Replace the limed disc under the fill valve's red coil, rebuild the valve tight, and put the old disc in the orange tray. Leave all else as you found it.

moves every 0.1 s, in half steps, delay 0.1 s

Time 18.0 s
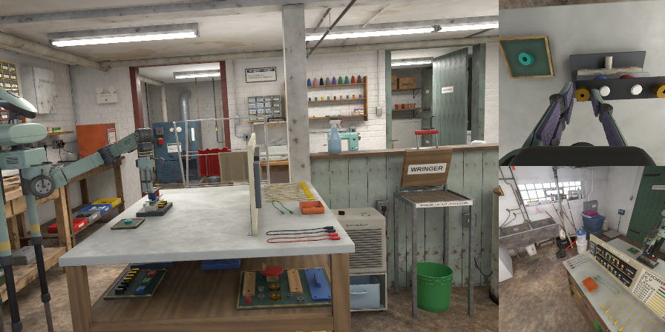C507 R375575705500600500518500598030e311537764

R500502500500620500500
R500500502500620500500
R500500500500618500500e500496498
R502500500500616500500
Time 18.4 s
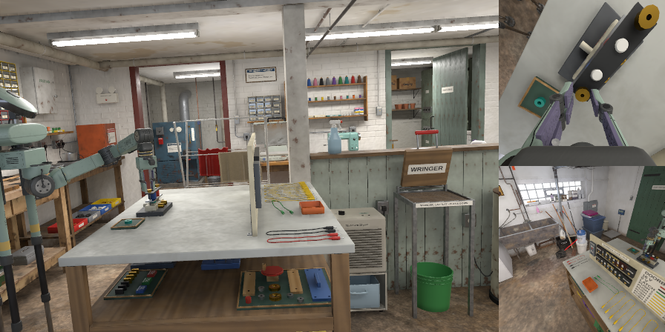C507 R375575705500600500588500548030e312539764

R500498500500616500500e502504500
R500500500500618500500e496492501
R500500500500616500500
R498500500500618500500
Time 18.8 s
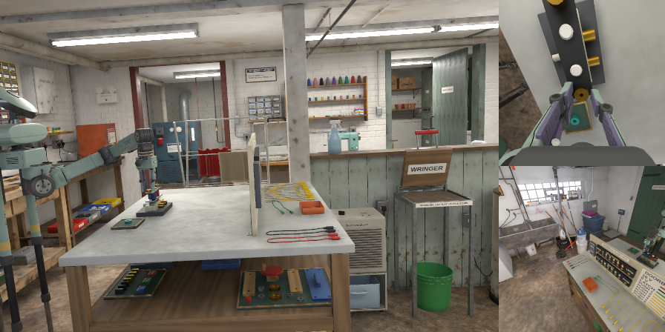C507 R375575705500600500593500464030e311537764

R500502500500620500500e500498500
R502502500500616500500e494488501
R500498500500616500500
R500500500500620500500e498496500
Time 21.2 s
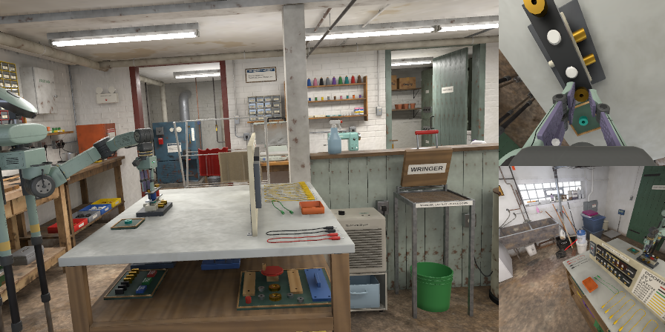C507 R375575705501600500594499465023e307528763

R498500498500392500500e502502500
R498500498500394500500e502506502
R498500498500392500500e500500500
R498500498498392500500e502504502
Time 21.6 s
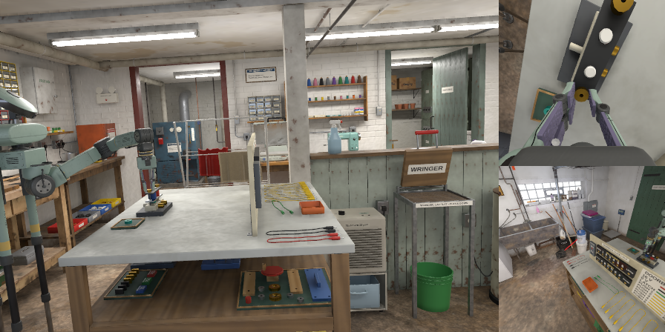C507 R375575705500600500590500543023e307528763

R498500498498392500500
R498500498500392500500e500500500
R498500498500392500500e502504500
R499500496500390500500e500500498
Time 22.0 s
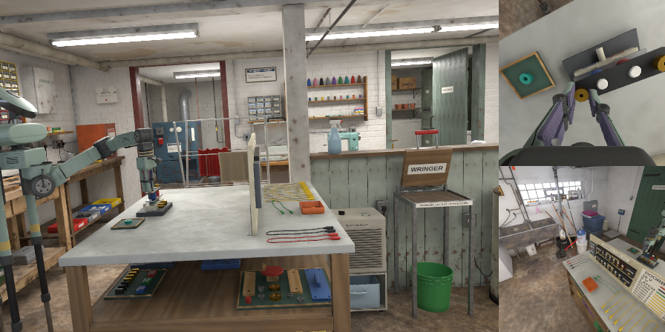C507 R375575705500600500533500595023e307528763

R499500496500390500500e502504500
R499500496500390500500
R500500498500394500500e502506502
R500500498500392500500
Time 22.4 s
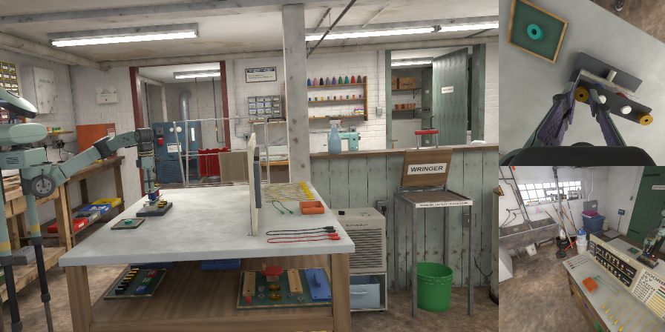C507 R375575705500600500454500589023e307527762

R500500498500392500500e498498500
R500500498500392500500e502506502
R500500498500390500500
R502500498500394498500e498498500
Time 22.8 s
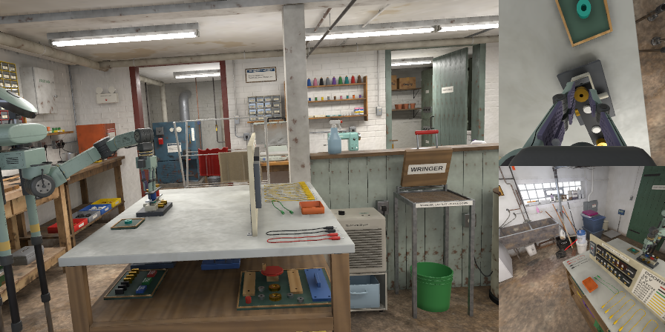C507 R375575705500600500404500528023e307528763

R502500498500392498500e502504500
R502500498500400500500
R500500498500436500500
R500500500500476500500
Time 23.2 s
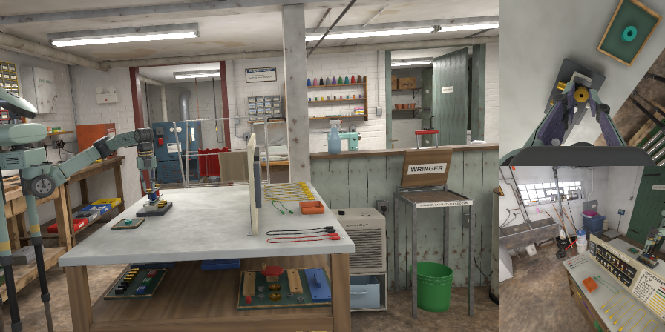C507 R375575705500600500410500456023e307527762

hold
hold
R500500500500506500510
R500500500500518500507
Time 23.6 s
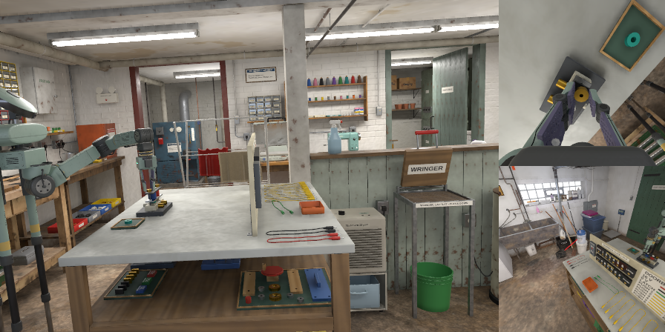C507 R375575705500600500412500452023e307526762

R500500500500556500500
R500500500500596500500
R500500500500616500500
R502500500498618500500e515536506
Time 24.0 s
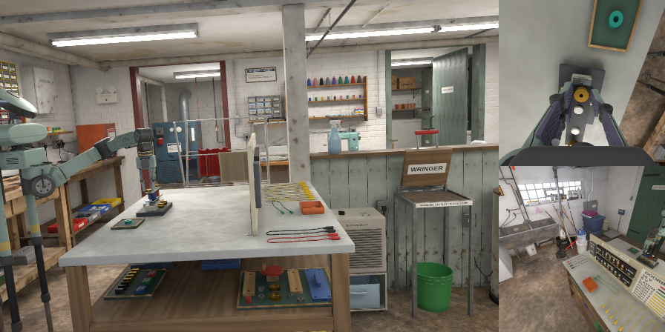C507 R375574705500600500400500500030e308529763

R500500500500618500500
R500502500500616500500
R500500498500618500500
R500500500500618500500
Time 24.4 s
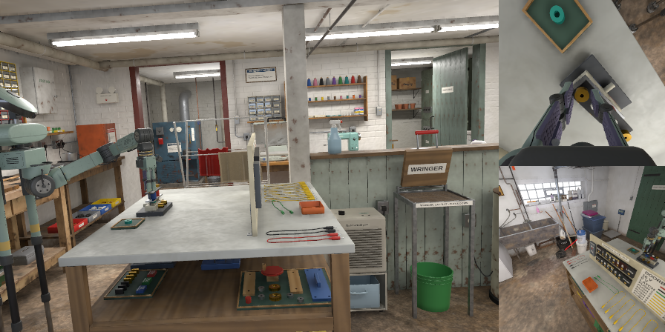C507 R375575705500600500436500577030e310535764

R500500500500620500500e500502500
R500500500500620500500
R500498500500616500500e502504500
R500500500500620500500e498494500
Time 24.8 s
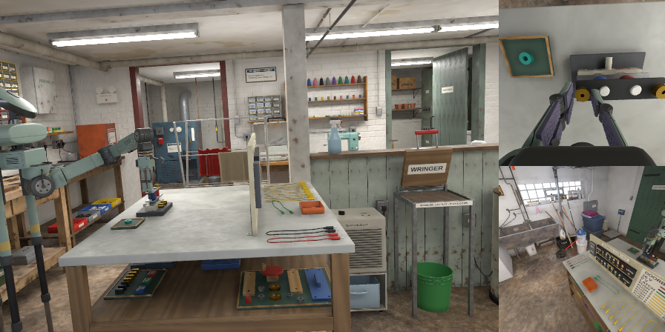C507 R375574705500600500519500598030e311538764

R500500500500618500500
R500500500500620500500e500502500
R500502500500616500500e496494501
R500500502500618500500
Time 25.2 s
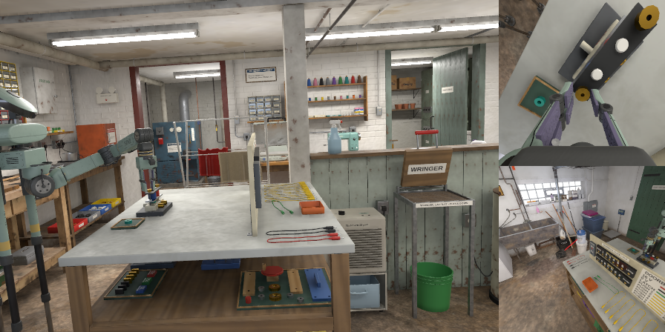C507 R375575705500600500588500548030e311538764

R500498500500618500500e502508502
R500500500500618500500e498494500
R500502500500620500500
R500500500500616500500e500504500
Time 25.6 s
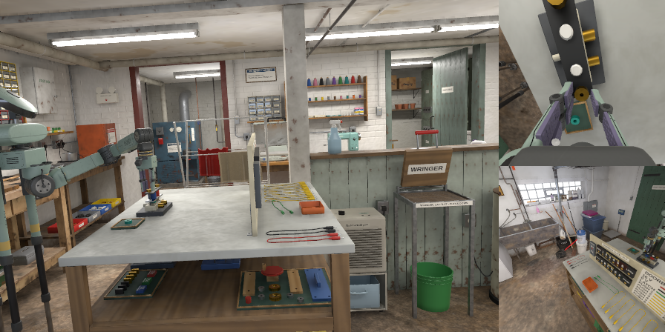C507 R375574705500600500593500464030e311537764

R500500500500618500500e498492498
R500500500500620500500
R500500500500620500500e504508499
R500502500500620500500e498496500
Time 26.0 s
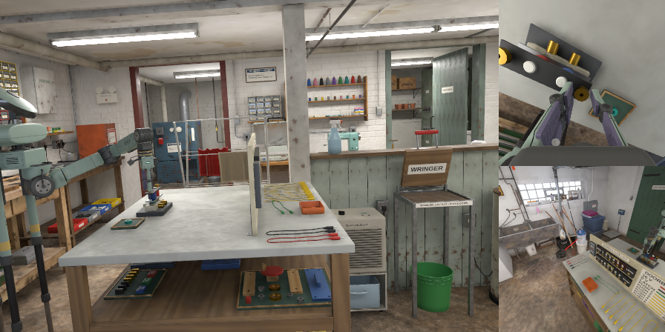C507 R375574705500600500532500405030e311537764

R500500500500618500500
R498498500500612500500
R500500500500568500500
R502502500500526500500
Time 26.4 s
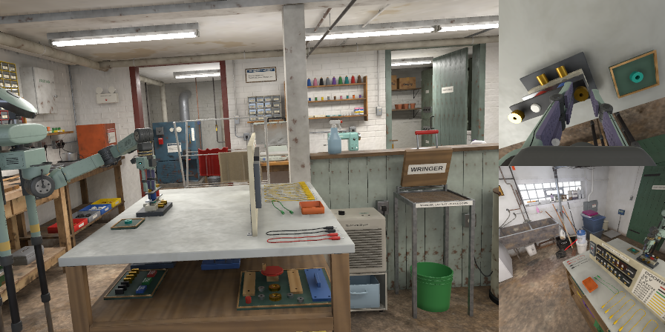C507 R375574705500600500453500412030e312539764

R500500500
hold
R500500500500500500489
R500500500500498500500
R500500500500494500500
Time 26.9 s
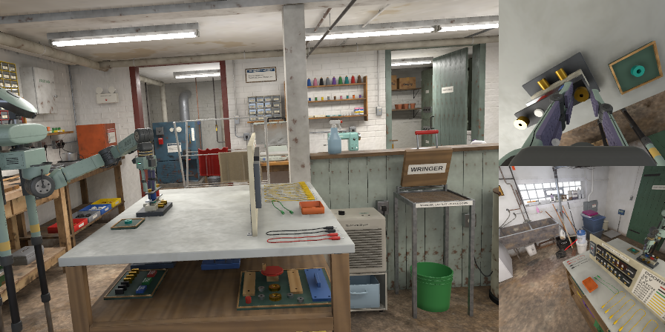C507 R375575705500600500449500414028e312540764

R500500498500486500500
R500500498500472500500
R500500498500440500495
R500500500500410500500e492474499
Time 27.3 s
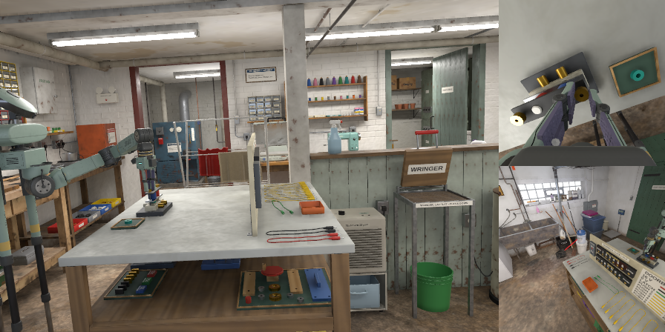C507 R375575705500600500459500409023e312539764

R500500500500394500500
R500500500500390500500
R500500500500392500500
R500500500500390500500
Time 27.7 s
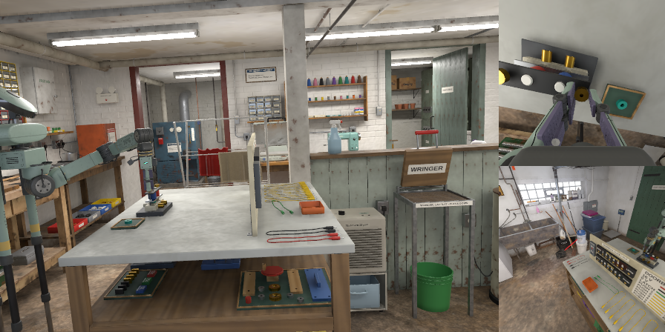C507 R375575705500600500529500404023e310534764

R500500500500392500500
R500500500500392500500
R500500500500392500500e493484495
R500500500500392500500e498496498
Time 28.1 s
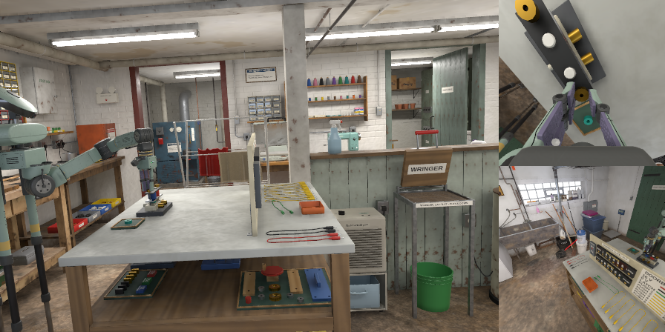C507 R375574705500600500590500456023e308529763

R498500498500392500500e500498498
R498500498500394500500e502504502
R498500498500392500500
R498500498500390500500e502504502
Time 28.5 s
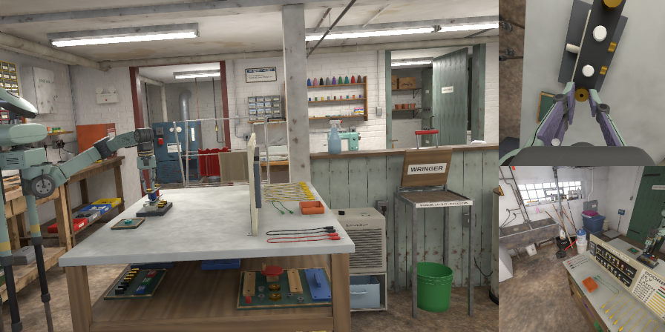C507 R375574705500600500594500533023e307528763

R498500498500390500500
R498500498500394500500e498496498
R498500498500394500500e500506502
R498500498500390500500
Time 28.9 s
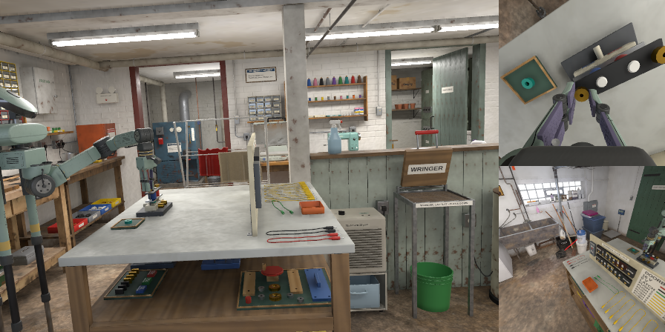C507 R375574705500600500542500591023e307527762

R498500498500392500500e502506502
R500500498498392500500
R500500498498390500500e500496498
R500500498500392500500e502504500
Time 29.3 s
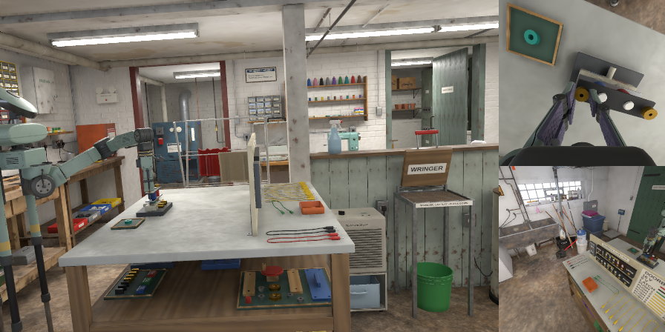C507 R375574705500600500463500593023e307528763

R500500498500392500500
R500500498500392500500e502506502
R500500498500390500500
R500498498500392500500e495488497
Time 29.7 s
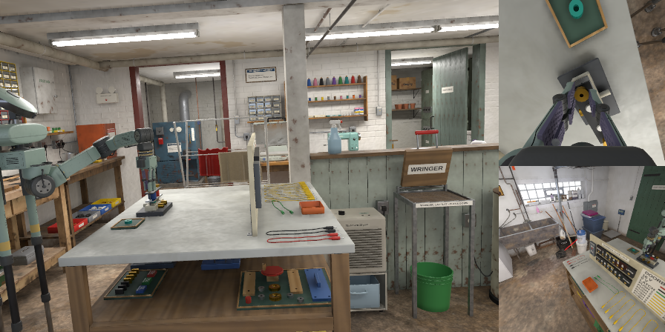C507 R375574705500600500407500538023e307528762

R500500498500390500500
R500500498500400500500e498498500
R500500498500434500500
Re505512503
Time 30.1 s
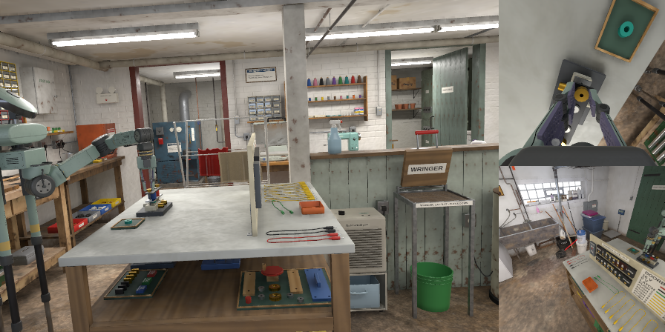C507 R375574705500600500408500461023e306526762

hold
hold
R500500498500506500510
R500500498500518500507
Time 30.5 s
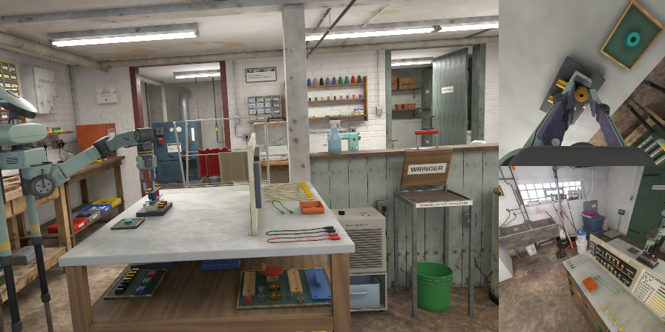C507 R375574705500600500412500452023e307527762

R500500498500556500500
R500500500500596500500
R502500502498614500500
R500500502500618500500
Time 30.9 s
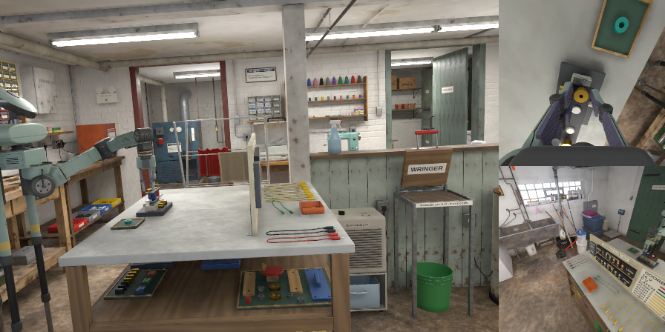C507 R375574705500600500401500489030e308530763

R500500500500618500500
R500500498500618500500
R500500500500618500500
R500500500500620500500
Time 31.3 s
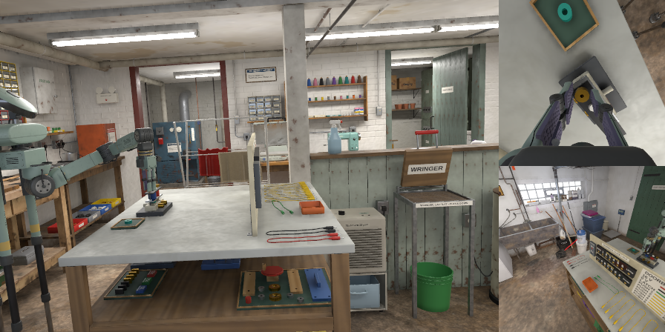C507 R375574705500600500428500569030e310535763

R500500500500616500500e500502500
R500500500500618500500
R500500502500620500500e500500500
R500500500500620500500e498494500
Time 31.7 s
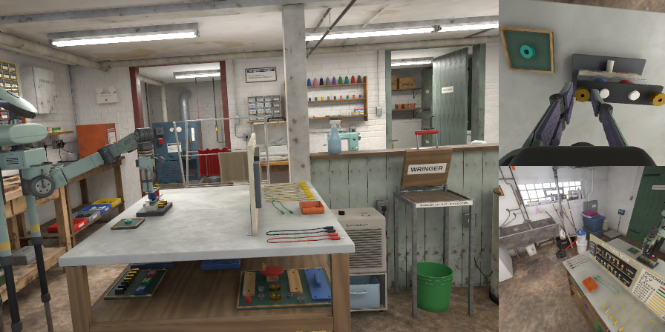C507 R375574705500600500507500600030e311537764

R500500500500618500500
R500500500500618500500e500498500
R500502500500618500500e498494500
R500500500500616500500
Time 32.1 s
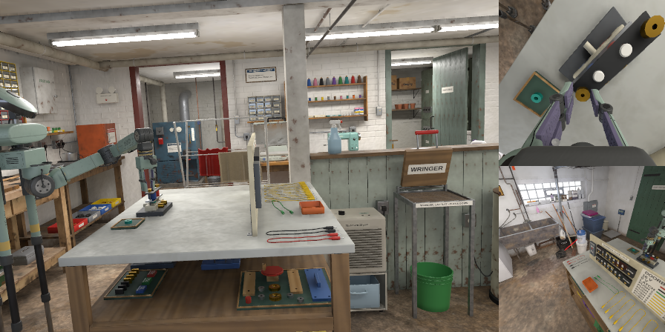C507 R375574705500600500582500557030e311537764

R500500500500618500500e502506500
R500500500500618500500e496494501
R500500500500620500500
R500500500500618500500e500498500
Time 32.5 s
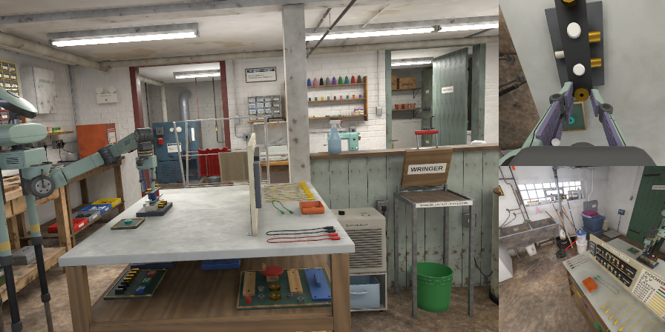C507 R375574705500600500597500474030e311537764

R500500500500620500500e498494500
R500498500500616500500
R500500500500618500500e502506500
R500502500500618500500e500494498
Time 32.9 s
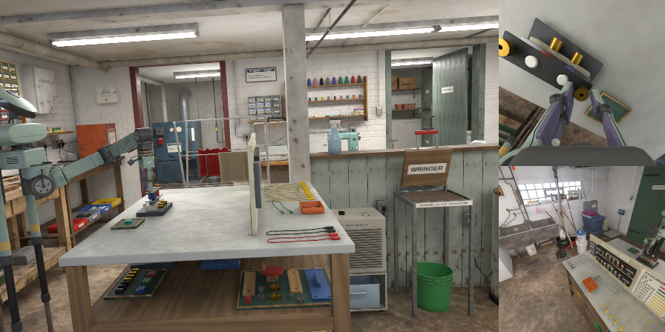C507 R375574705500600500542500409030e311538764

R500500500500618500500
R500498500500608500500
R500500500500570500500
hold
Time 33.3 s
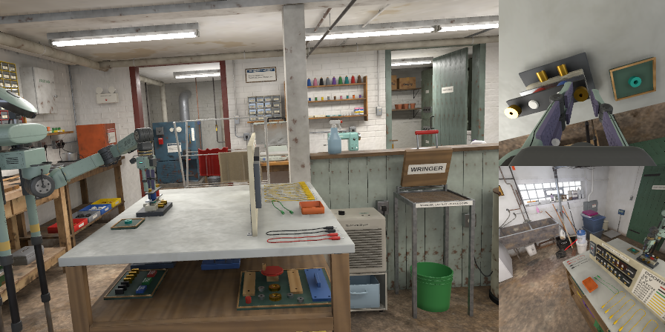C507 R375574705500600500459500409030e312539764

R500500500500504500500
hold
hold
R500500500500498500489
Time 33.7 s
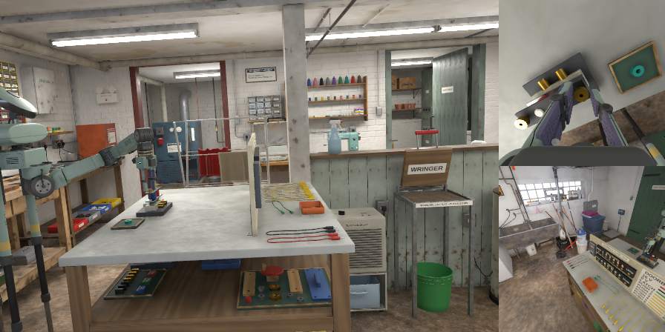C507 R375574705500600500449500414030e312540764

R498500500500494500500
R498500500500484500500
R500500500500472500500
R500500500500440500500
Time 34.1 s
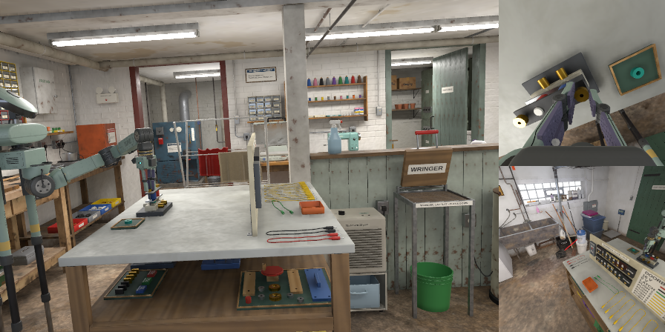C507 R375574705500600500454500411023e312539764

R500500500500410500495
R498500498500396502500
R498498498500392502500
R498498498500390500500
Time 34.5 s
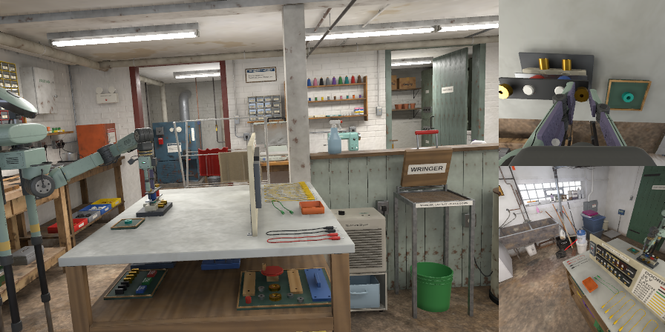C507 R375574705500600500510500401023e311536764

R498498498500394500500e487468496
R498498498500392500500
R498498498500390500500
R498498498500392500500e495488497
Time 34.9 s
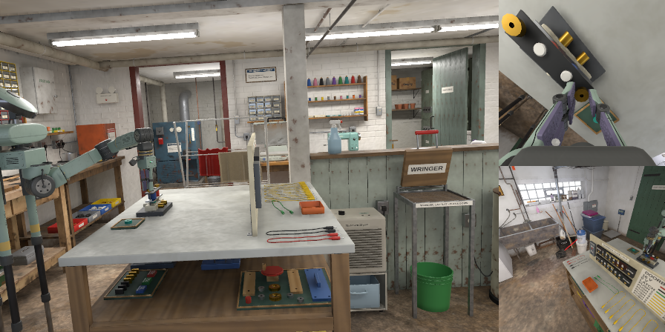C507 R375574705500600500579500438023e308530763

R498498498500392500500e500498498
R500496498498390500500
R500496498498392500500e502500500
R500496498500394500500
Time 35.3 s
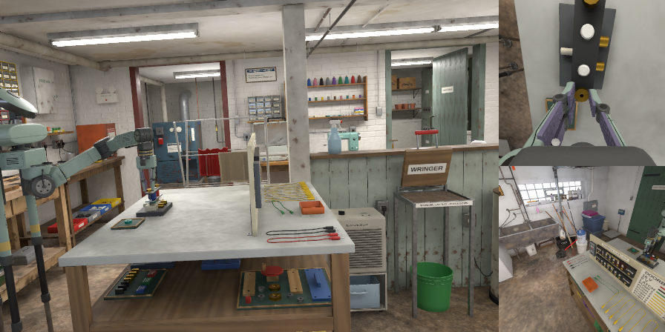C507 R375574705500600500599500515023e307528762

R500496498500392500500e502502500
R500496498500394500500e502506500
R500496498500394500500
R500496498500392498500e500498500
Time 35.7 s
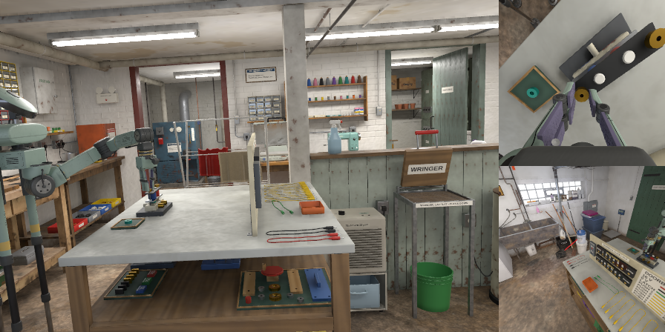C507 R375574705500600500558500581023e308528762

R500494498500390498500
R500494498500390500500e502504500
R500494498500390500500e502506500
R500494498500394498500e500498500
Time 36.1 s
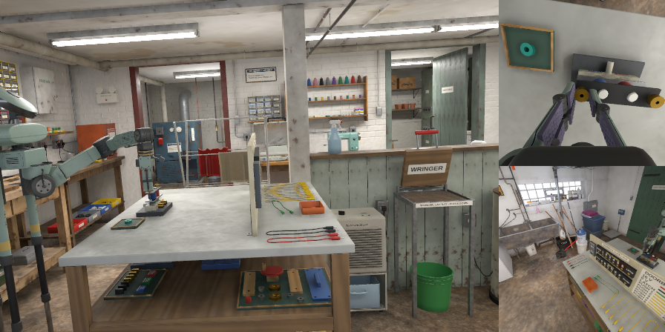C507 R375574705500600500482499598023e307528762

R500494498500390498500e500500502
R500494498500390498500
R500494498500392500500e500498498
R500494500500392500500e500502500
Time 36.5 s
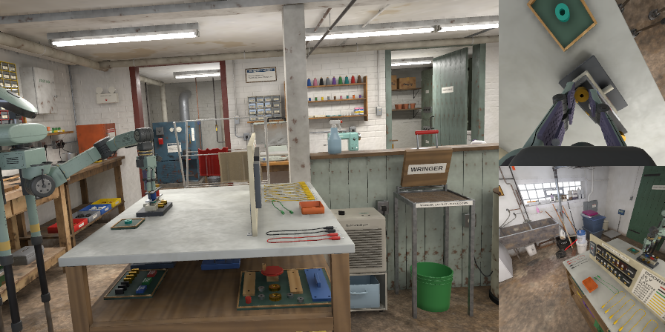C507 R375574705500600500417500555023e307527762

R500496500500390500500
R500498500500392500500
R500498500500398500500
R500500500500436500500
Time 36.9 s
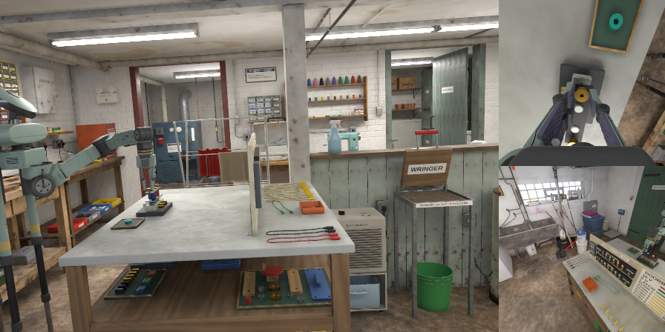C507 R375573705500600500402500478023e306525761

hold
R500500500500496500500
hold
hold
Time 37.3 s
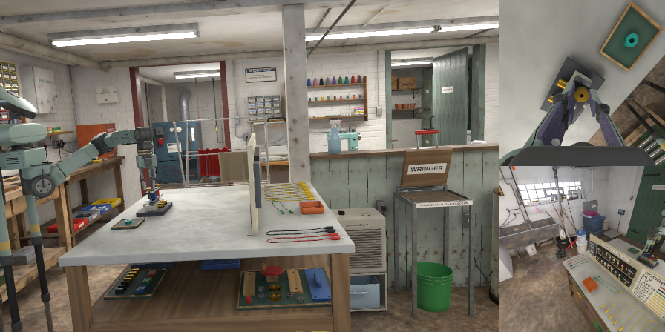C507 R375573705500600500412500452023e305522761

R500488500
R498476500500504500500
R492466501500514500500
R484466502500526500500e493498507
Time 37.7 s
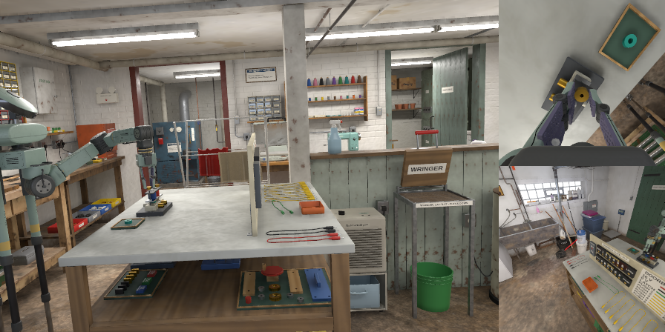C507 R375571705500600500412500453023e305521760

R466486503500546500500e489508522
R448510501500564500500e481518537
R430530502500574502500
R418540503500576502500
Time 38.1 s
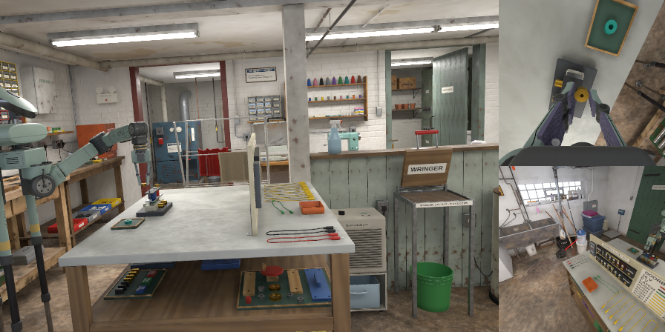C507 R368568705501600500401501483023e302522765

R418546503500576502500
R422550503500576502500
R440560502500576502500
R462572503500578502500e502568530
